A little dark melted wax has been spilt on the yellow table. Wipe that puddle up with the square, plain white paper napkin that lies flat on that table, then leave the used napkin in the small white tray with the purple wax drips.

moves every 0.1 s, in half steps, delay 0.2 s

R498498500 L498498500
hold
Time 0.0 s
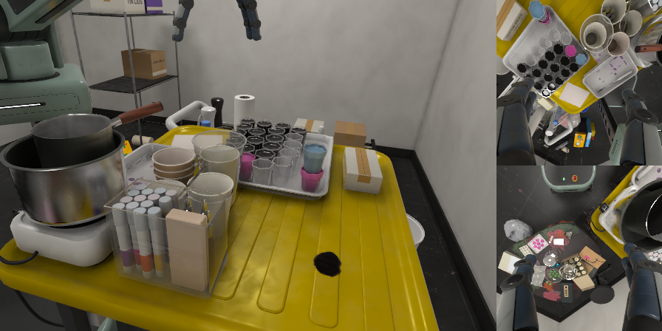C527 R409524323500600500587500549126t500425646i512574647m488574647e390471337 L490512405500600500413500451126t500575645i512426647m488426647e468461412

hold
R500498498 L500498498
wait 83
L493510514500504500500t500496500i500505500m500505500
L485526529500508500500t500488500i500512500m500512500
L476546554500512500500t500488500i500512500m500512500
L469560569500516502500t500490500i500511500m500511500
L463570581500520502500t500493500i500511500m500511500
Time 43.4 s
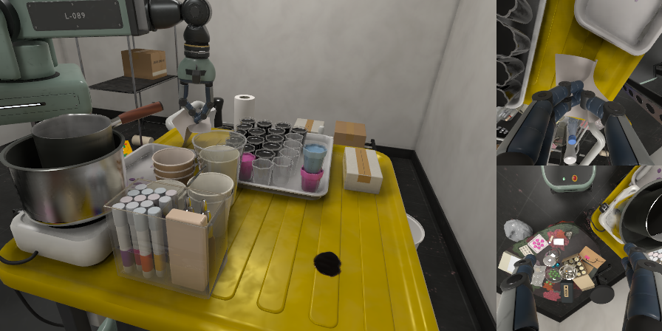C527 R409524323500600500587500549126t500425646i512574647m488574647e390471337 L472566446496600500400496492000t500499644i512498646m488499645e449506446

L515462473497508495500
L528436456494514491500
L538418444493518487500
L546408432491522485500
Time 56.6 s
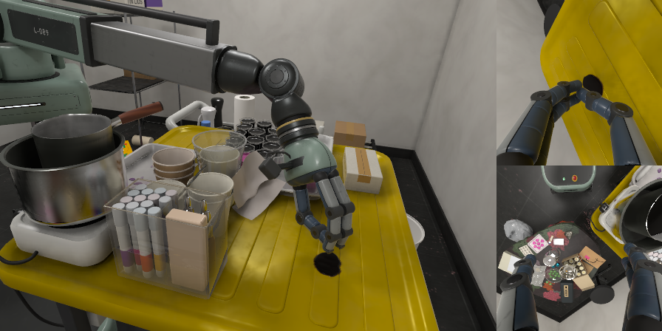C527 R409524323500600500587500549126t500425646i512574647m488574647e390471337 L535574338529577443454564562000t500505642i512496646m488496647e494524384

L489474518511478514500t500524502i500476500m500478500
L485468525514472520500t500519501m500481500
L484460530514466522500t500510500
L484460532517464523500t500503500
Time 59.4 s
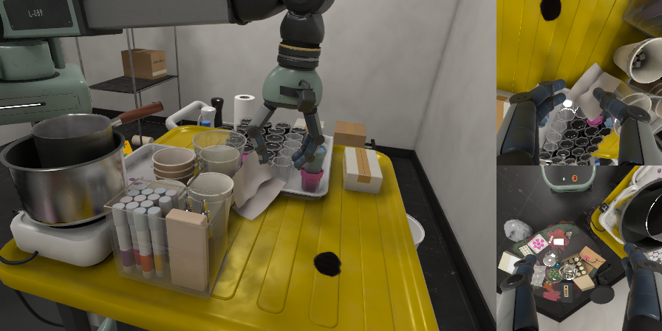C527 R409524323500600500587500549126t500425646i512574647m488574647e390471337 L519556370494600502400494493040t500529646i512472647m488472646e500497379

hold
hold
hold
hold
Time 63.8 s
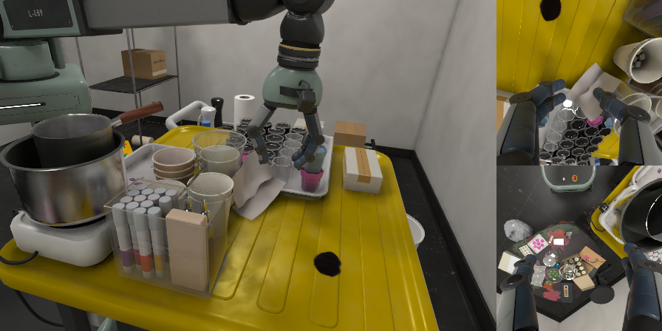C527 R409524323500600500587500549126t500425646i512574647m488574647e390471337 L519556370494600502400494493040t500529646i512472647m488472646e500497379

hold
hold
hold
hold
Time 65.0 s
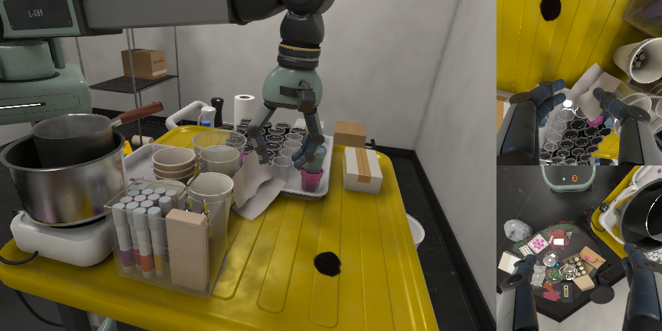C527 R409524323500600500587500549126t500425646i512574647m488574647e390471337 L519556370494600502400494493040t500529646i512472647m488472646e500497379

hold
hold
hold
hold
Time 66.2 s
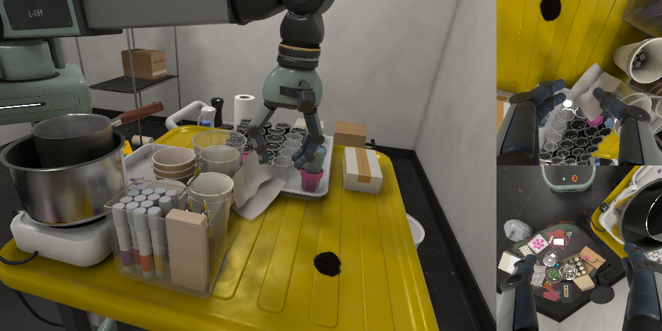C527 R409524323500600500587500549126t500425646i512574647m488574647e390471337 L519556370494600502400494493040t500529646i512472647m488472646e500497379

hold
hold
hold
hold
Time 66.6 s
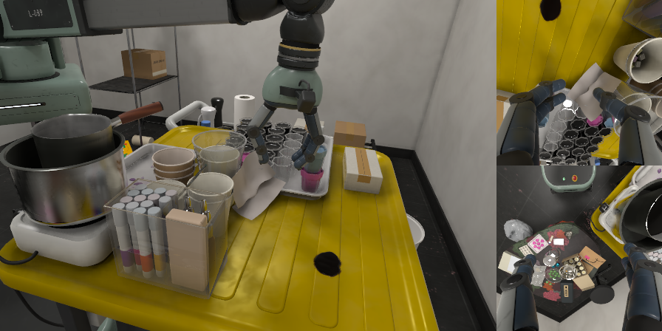C527 R409524323500600500587500549126t500425646i512574647m488574647e390471337 L519556370494600502400494493040t500529646i512472647m488472646e500497379

hold
hold
hold
hold
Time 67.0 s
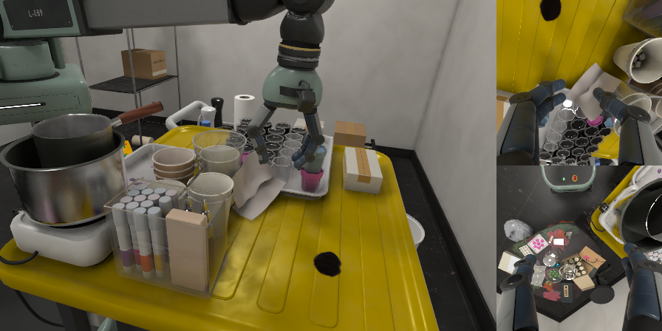C527 R409524323500600500587500549126t500425646i512574647m488574647e390471337 L519556370494600502400494493040t500529646i512472647m488472646e500497379

hold
hold
hold
hold
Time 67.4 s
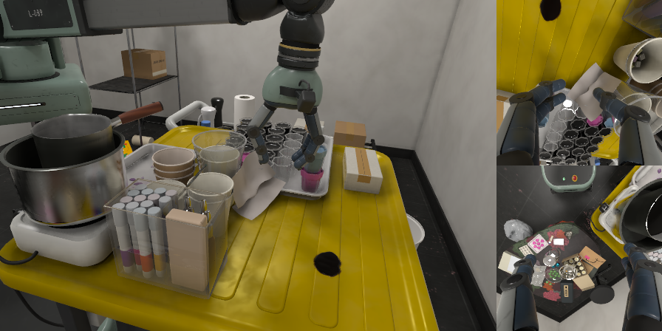C527 R409524323500600500587500549126t500425646i512574647m488574647e390471337 L519556370494600502400494493040t500529646i512472647m488472646e500497379

hold
hold
hold
hold
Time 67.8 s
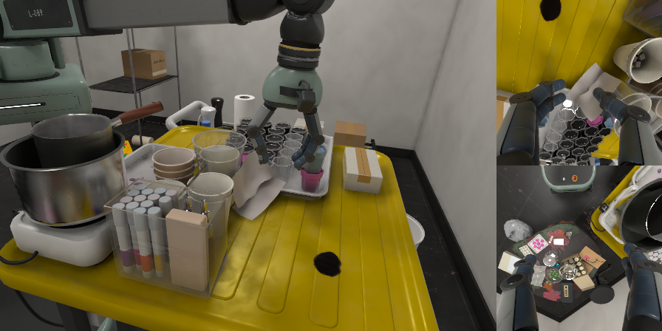C527 R409524323500600500587500549126t500425646i512574647m488574647e390471337 L519556370494600502400494493040t500529646i512472647m488472646e500497379

hold
hold
hold
hold
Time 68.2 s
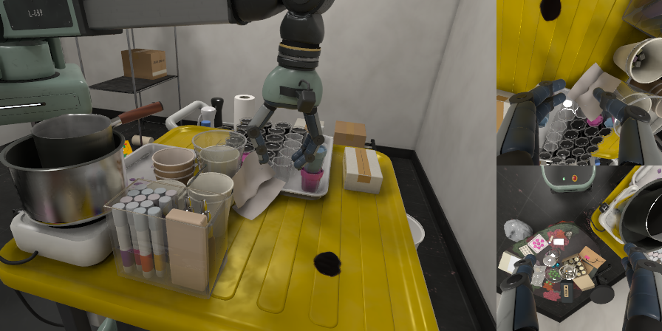C527 R409524323500600500587500549126t500425646i512574647m488574647e390471337 L519556370494600502400494493040t500529646i512472647m488472646e500497379

hold
hold
L502504498500506500500
L505510495498514498500
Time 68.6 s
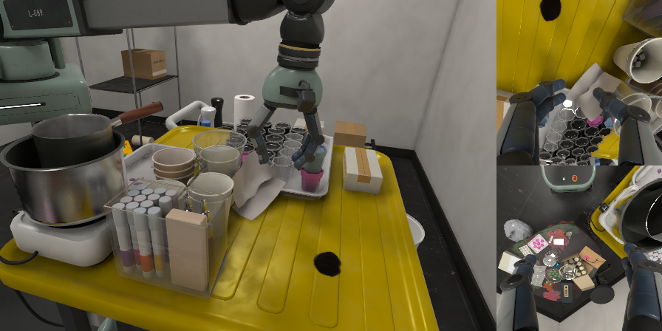C527 R409524323500600500587500549126t500425646i512574647m488574647e390471337 L519556370494600502400494493040t500529646i512472647m488472646e500497379

L507520493497526496500
L508526490497534495500
L510532490497540495500
L510534488497542495500
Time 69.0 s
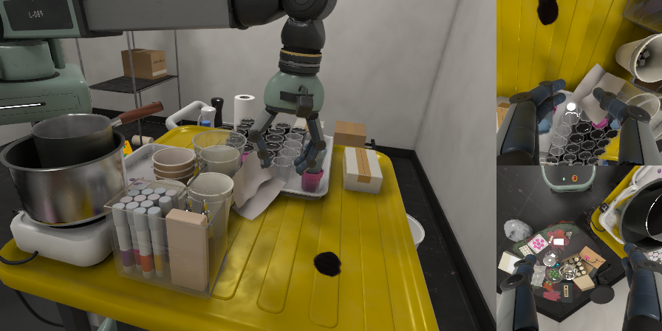C527 R409524323500600500587500549126t500425646i512574647m488574647e390471337 L520559369495600502400495503040t500529646i512472647m488472646e501499379

L508536490497544495500
L507536493497544495500
L501538496497544495500
L496538499497544495500
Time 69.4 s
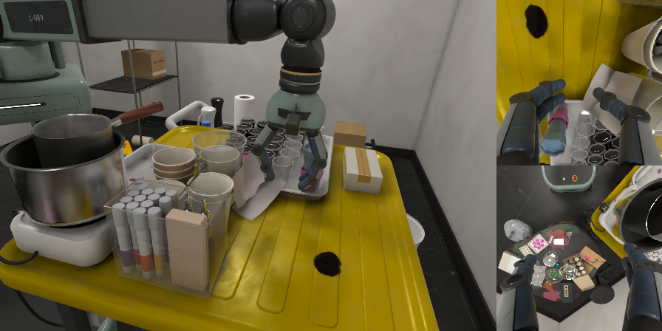C527 R409524323500600500587500549126t500425646i512574647m488574647e390471337 L522565367498600501404498528040t500529646i512472647m488472646e500504378

L492538502497540495500
L489536504497536496500
L489534506497530496500
L487532507497526496500
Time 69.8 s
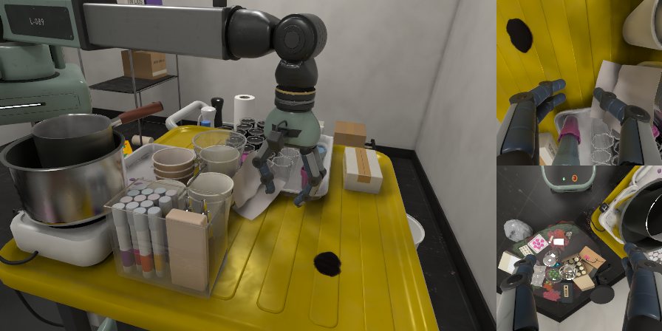C527 R409524323500600500587500549126t500425646i512574647m488574647e390471337 L521572367501600499415502553040t500529646i512472647m488472646e498511379

L489528506499522496500
L489526506500518498500
L489524506500514498500
L491520504498510498500
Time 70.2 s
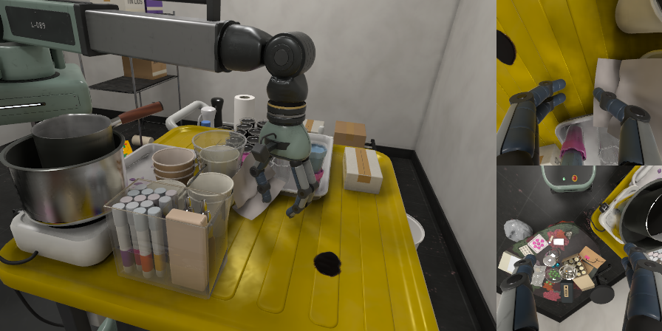C527 R409524323500600500587500549126t500425646i512574647m488574647e390471337 L520577368503600498423504563040t500529646i512472647m488472646e496515381

L500510498497506496500
L510504488497504495500
L520504478496502491500t500501500
L529502470494500489500
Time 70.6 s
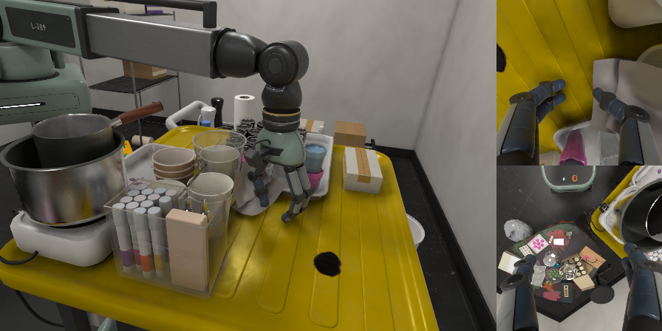C527 R409524323500600500587500549126t500425646i512574647m488574647e390471337 L519580368504600496427505568040t500529645i512472647m488472646e494518381

L534502465491500487500
L537502462491500485500
L537502460491500484500
L537500460491500484500
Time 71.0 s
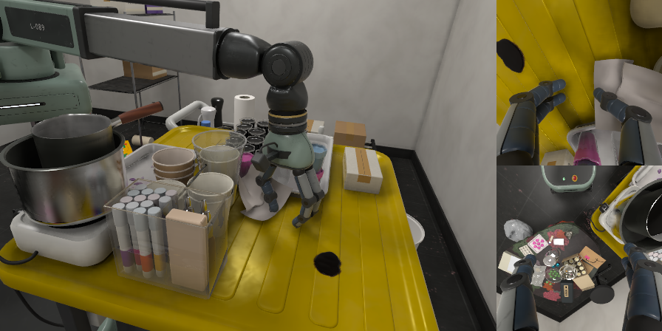C527 R409524323500600500587500549126t500425646i512574647m488574647e390471337 L524579363510599493428512568041t500530645i512472647m488472646e496518379

L535502460489500484500t500499501
L533502463491498485500
L529502470491498487500
L524498475494500489500
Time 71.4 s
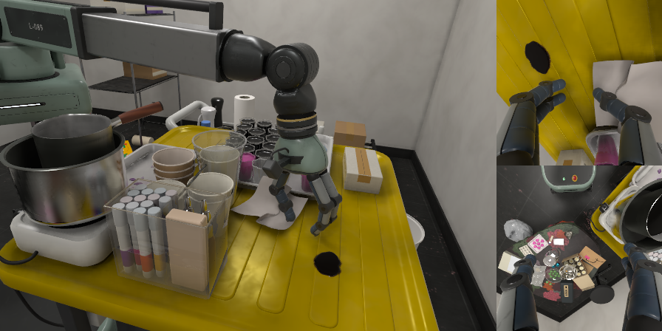C527 R409524323500600500587500549126t500425646i512574647m488574647e390471337 L530579357517598489429520567039t500528645i512472647m488472646e497518376

L515480485t500502501
L505456493497500496500
L489430508503498504500
L471416526509498513500
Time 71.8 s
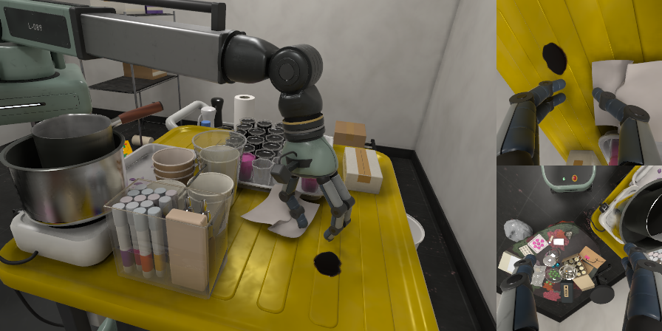C527 R409524323500600500587500549126t500425646i512574647m488574647e390471337 L534576353522596486430526567040t500529646i512472647m488472646e498516374

L457428541514500520500
L449448549515500526500t500500499
L454468546515500524500
L464480536512500520500
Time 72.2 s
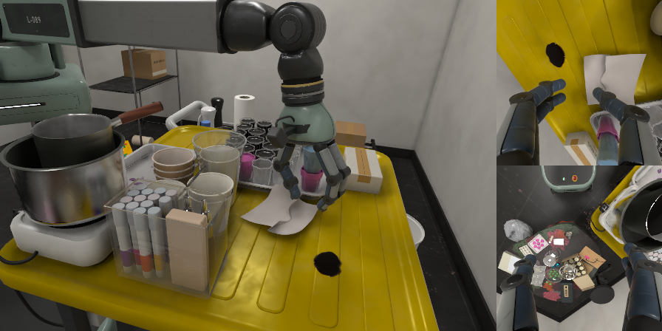C527 R409524323500600500587500549126t500425646i512574647m488574647e390471337 L528564359513599492428515567040t500529646i512472647m488472646e497505376

L478488521
hold
hold
hold
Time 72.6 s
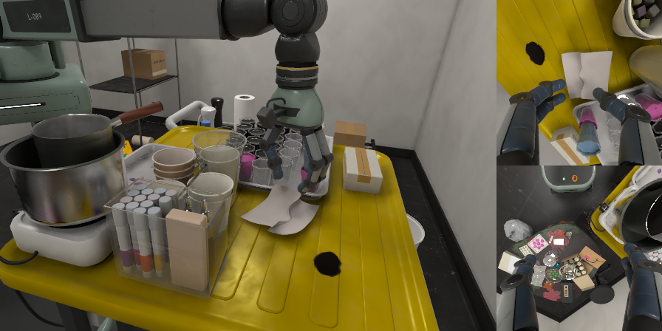C527 R409524323500600500587500549126t500425646i512574647m488574647e390471337 L523562364505600497427506568040t500529645i512472647m488472646e498503378

hold
hold
hold
hold
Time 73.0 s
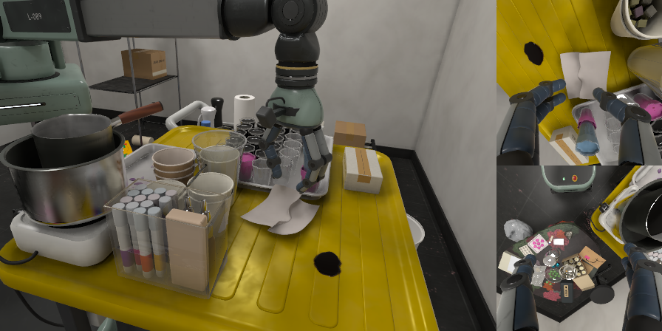C527 R409524323500600500587500549126t500425646i512574647m488574647e390471337 L523562364505600497427505568040t500529645i512472647m488472646e498502378

hold
hold
hold
hold
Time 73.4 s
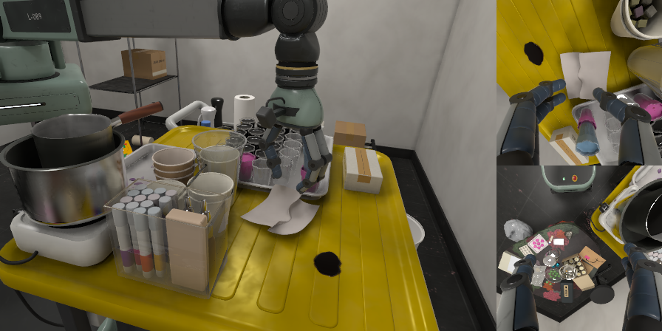C527 R409524323500600500587500549126t500425646i512574647m488574647e390471337 L523562364505600497427505568040t500529645i512472647m488472646e498503378

hold
hold
hold
hold
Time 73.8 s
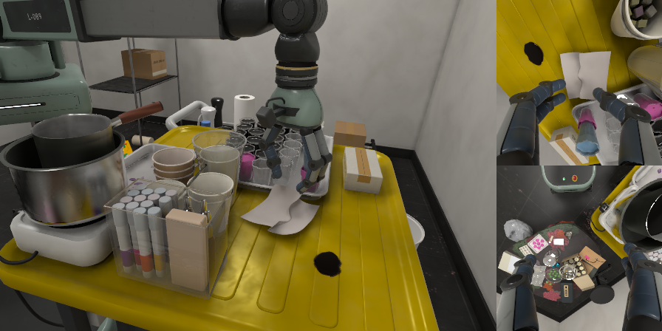C527 R409524323500600500587500549126t500425646i512574647m488574647e390471337 L523562364505600497427505568040t500529645i512472647m488472646e498503378

hold
hold
hold
hold
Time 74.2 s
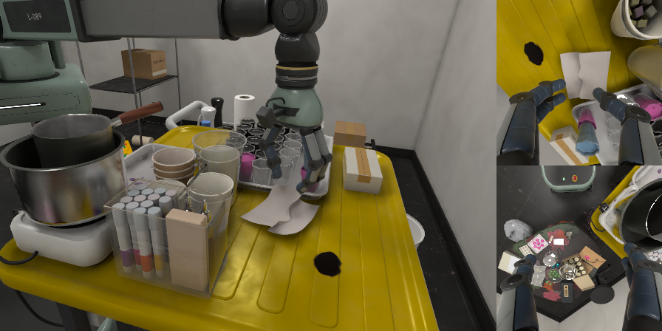C527 R409524323500600500587500549126t500425646i512574647m488574647e390471337 L523562364505600497427505568040t500529645i512472647m488472646e498503378

hold
hold
hold
hold
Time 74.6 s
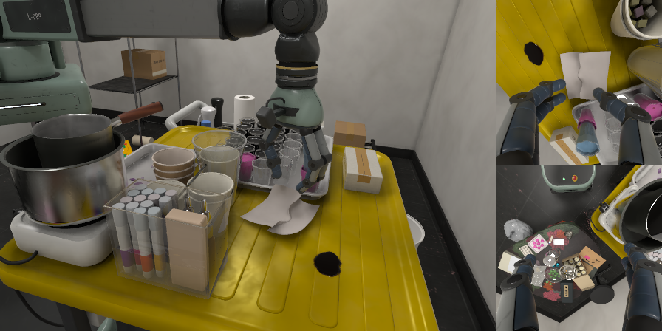C527 R409524323500600500587500549126t500425646i512574647m488574647e390471337 L523562364505600497427505568040t500529645i512472647m488472646e498503378

hold
hold
hold
hold
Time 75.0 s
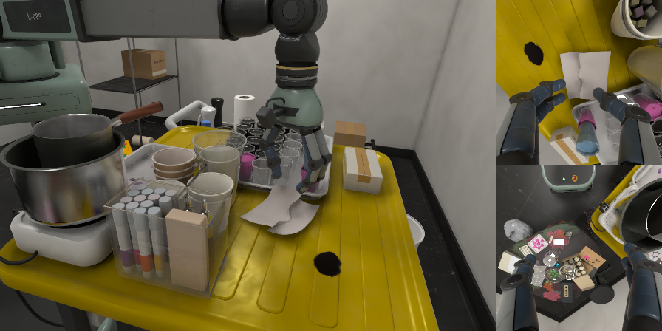C527 R409524323500600500587500549126t500425646i512574647m488574647e390471337 L523562364505600497427505568040t500529645i512472647m488472646e498503378

hold
hold
hold
hold
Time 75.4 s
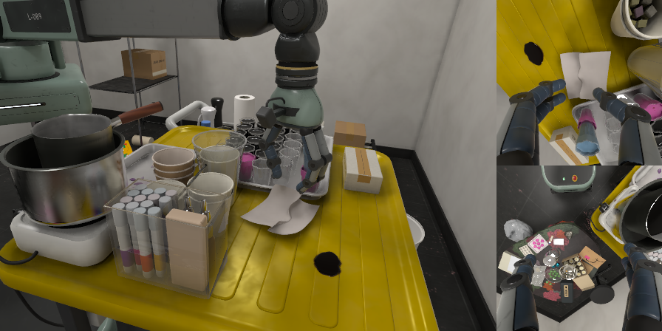C527 R409524323500600500587500549126t500425646i512574647m488574647e390471337 L523562364505600497427505568040t500529645i512472647m488472646e498503378

hold
hold
hold
hold
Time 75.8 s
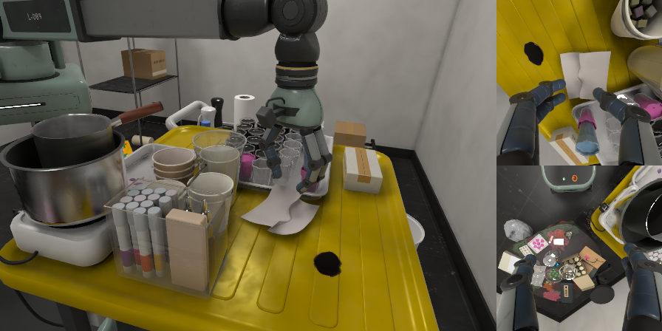C527 R409524323500600500587500549126t500425646i512574647m488574647e390471337 L523562364505600497427505568040t500529645i512472647m488472646e498503378

hold
hold
hold
hold
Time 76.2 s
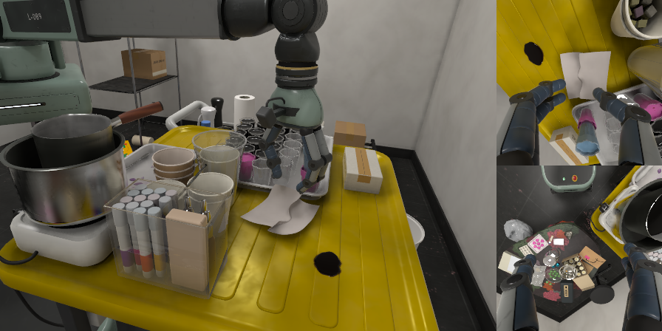C527 R409524323500600500587500549126t500425646i512574647m488574647e390471337 L523562364505600497427505568040t500529645i512472647m488472646e498503378

hold
hold
hold
hold
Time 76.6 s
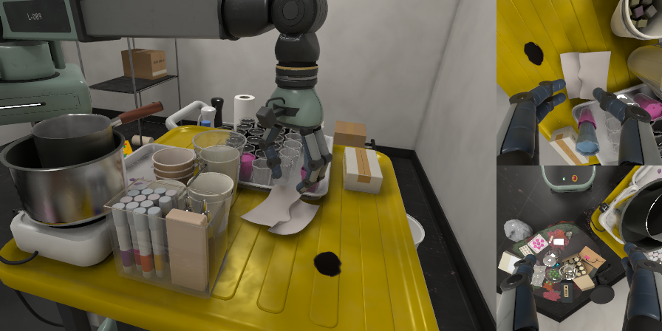C527 R409524323500600500587500549126t500425646i512574647m488574647e390471337 L523562364505600497427505568040t500529645i512472647m488472646e498503378

hold
hold
hold
hold
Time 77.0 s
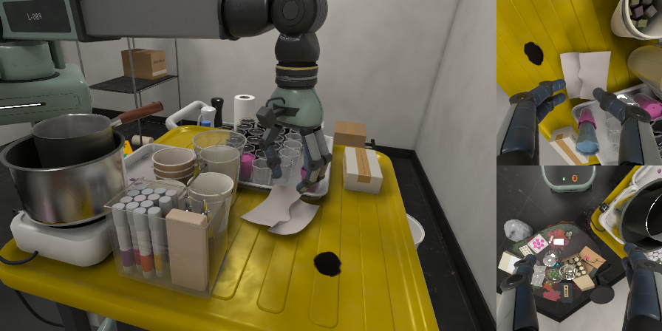C527 R409524323500600500587500549126t500425646i512574647m488574647e390471337 L523562364505600497427505568040t500529645i512472647m488472646e498503378

hold
hold
hold
L498516498502498502500
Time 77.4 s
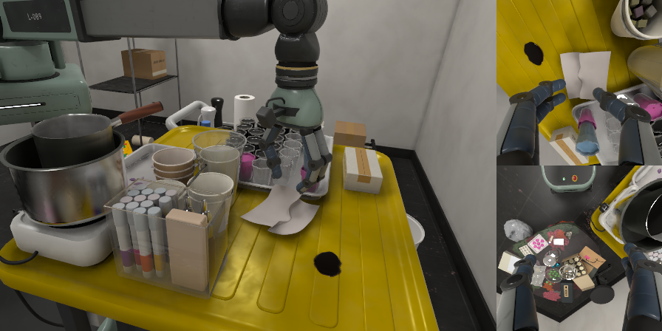C527 R409524323500600500587500549126t500425646i512574647m488574647e390471337 L523562364505600497427505568040t500529645i512472647m488472646e498503378

L498536500502494502500
L496562501503492504500
L496572501501490504500
L496572501501492504500
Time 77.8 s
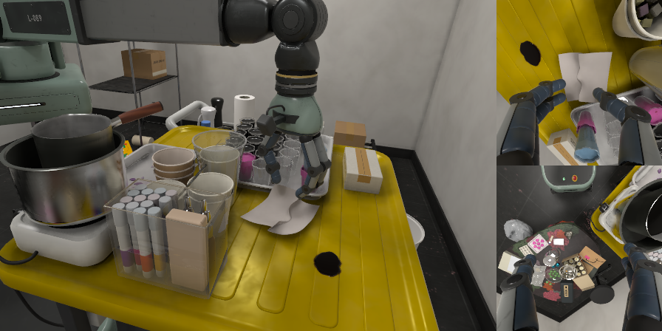C527 R409524323500600500587500549126t500425646i512574647m488574647e390471337 L523566364504600498426504567040t500529645i512472647m488472646e498505377

L498560500500494502500
L498544500500496500500
L498530500
L498516500
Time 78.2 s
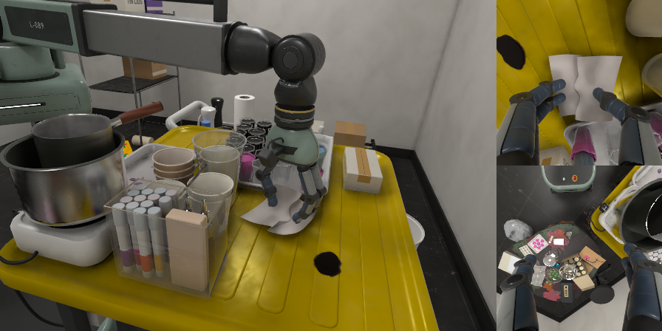C527 R409524323500600500587500549126t500425646i512574647m488574647e390471337 L522578364502600499423502563040t500529645i512472647m488472646e499515377

hold
hold
Lt500500501i500500499
hold
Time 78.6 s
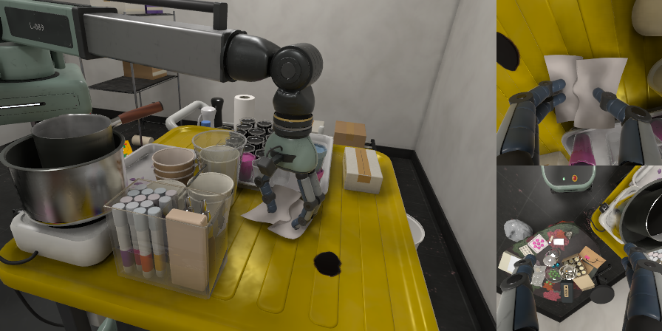C527 R409524323500600500587500549126t500425646i512574647m488574647e390471337 L522580364502600499422503563040t500529645i512472647m488472646e499518377

hold
Lt500501501
hold
Lt500496500i500504500m500505500
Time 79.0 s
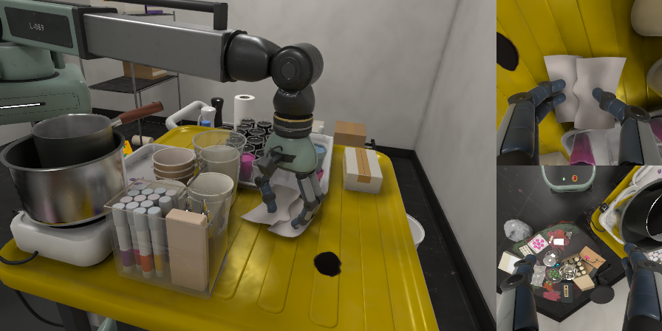C527 R409524323500600500587500549126t500425646i512574647m488574647e390471337 L522580365502600499422502563039t500528645i512472646m488472646e499518377

L500504498
L500502498
Lt500495500i500504500m500505500
Lm500505500
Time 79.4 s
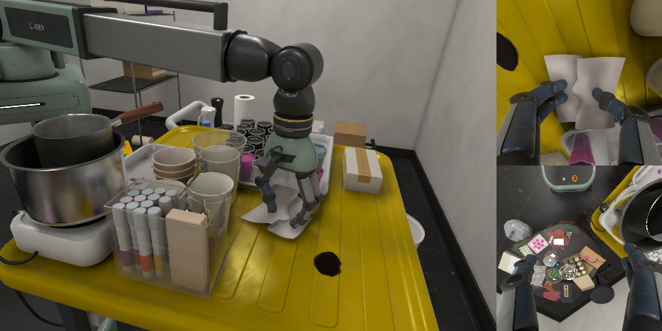C527 R409524323500600500587500549126t500425646i512574647m488574647e390471337 L522580365502600499422502563035t500527645i512475646m488476646e499518377

Lt500496500i500504500
Lt500496500i500504500m500505500
Lt500496500m500505500
Lt500496500i500504500
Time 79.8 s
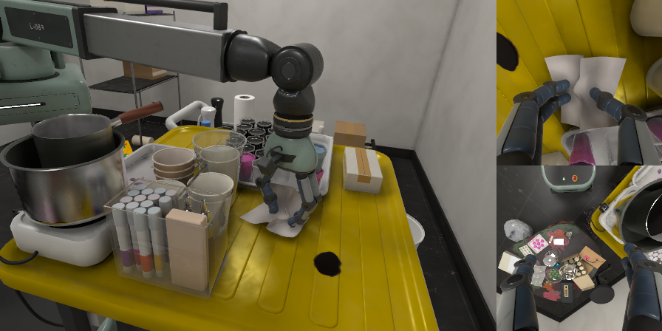C527 R409524323500600500587500549126t500425646i512574647m488574647e390471337 L522580365502600499422502563027t500524645i512479646m488481646e499518377

Lt500496500m500505500
Lt500495500i500504500m500505500
Lm500505500
Lt500501500i500504501m500505500
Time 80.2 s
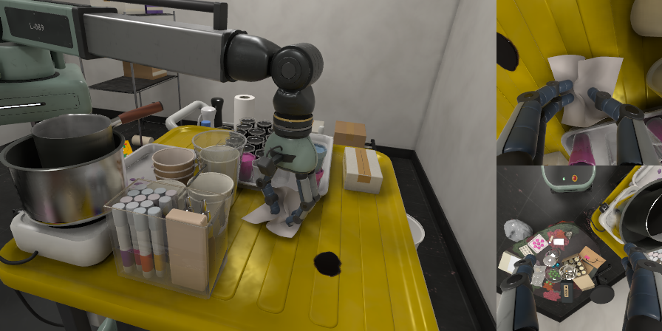C527 R409524323500600500587500549126t500425646i512574647m488574647e390471337 L522580365502600499422502563018t500520645i512483646m488487647e499518377

Li500504501m500505500
Li500504500m500505500
L500502500i500505500m500505500
Li500505500m500505500
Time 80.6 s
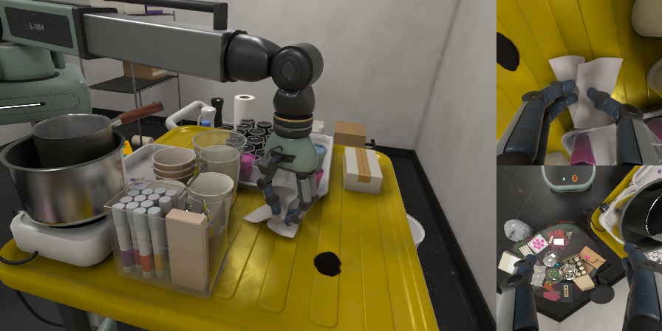C527 R409524323500600500587500549126t500425646i512574647m488574647e390471337 L522580364502600499422503563013t500520645i512487647m488491647e499518377

Li500505500m500505500
Li500505500m500505500
Li500505500
L498498500i500505500
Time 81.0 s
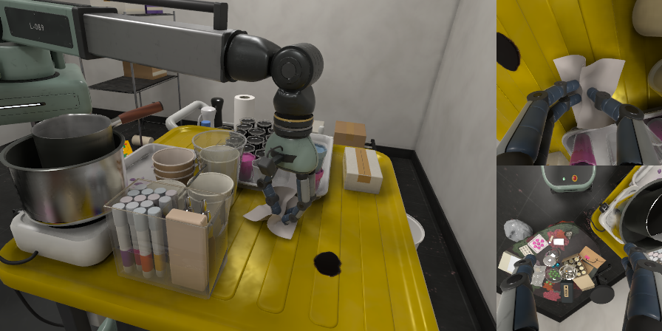C527 R409524323500600500587500549126t500425646i512574647m488574647e390471337 L522580364502600499422503563007t500520645i512494646m488498646e499518377

L498482500i500505500
L498462500t500495498i500503498m500504498
L500436500t500484494i500510494m500512494
L498420500t500475489i500516490m500518490
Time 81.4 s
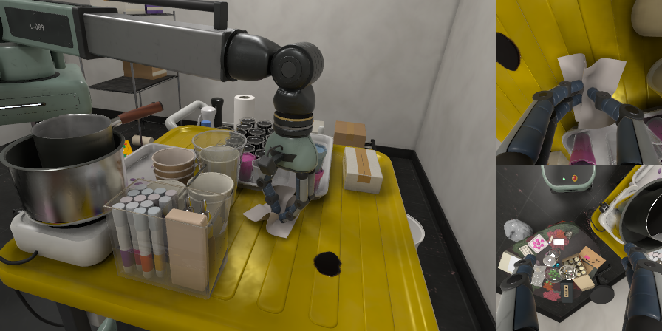C527 R409524323500600500587500549126t500425646i512574647m488574647e390471337 L522578364502600499422503563003t500520645i512499646m488500646e499516377

L498426500t500478489i500515491m500517490
L498440500t500478489
L498464500i500509495
hold
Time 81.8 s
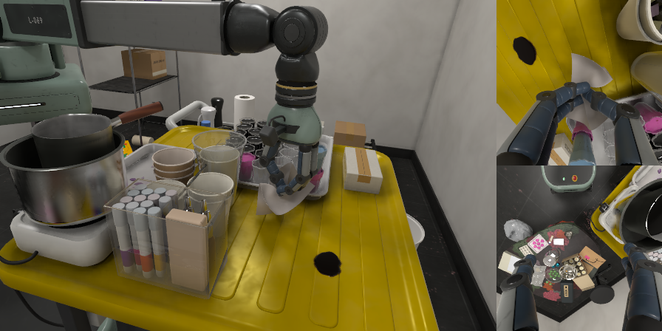C527 R409524323500600500587500549126t500425646i512574647m488574647e390471337 L522567364502600499422503563000t500513643i512508641m488503645e498508377

Li500509495
hold
L500498498
hold
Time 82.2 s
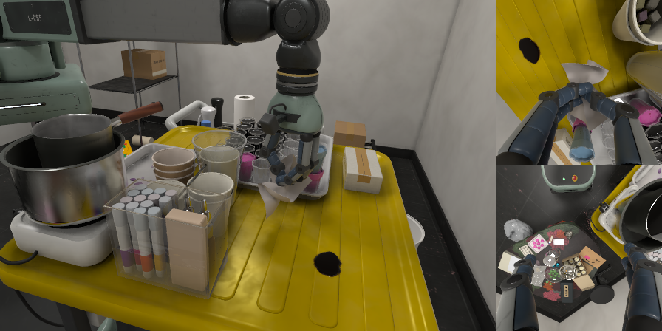C527 R409524323500600500587500549126t500425646i512574647m488574647e390471337 L522564365502600499422503563000t500512643i512511640m488502645e498504377

hold
hold
hold
hold
